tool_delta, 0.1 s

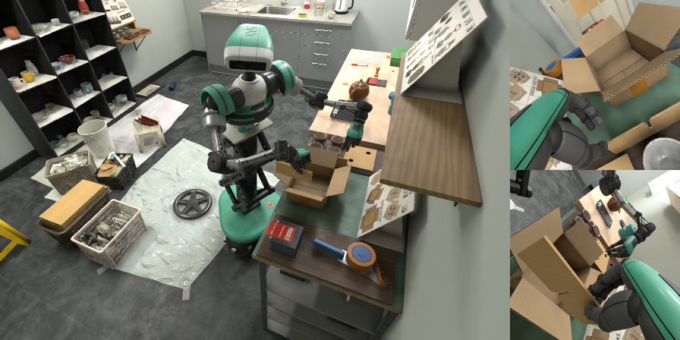R 165 826 900, 34 94 -6, 38 -8 92, 0, tips 15 38 124, 24 54 126, 7 51 126, -10 43 56, -22 42 51. L 445 941 1195, -13 99 -3, 41 8 91, 22, tips 15 -29 125, 23 -65 125, 6 -66 125, -10 -40 66, -21 -40 59. Base. Camera 1930, -3 67 74, 100 4 0

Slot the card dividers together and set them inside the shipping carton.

R500499499499500500500t499508497i499497499m499495498r500500500l501499501 L499501500500500500501t501500500i500499500m500500500r500500500l500500500 B500500500
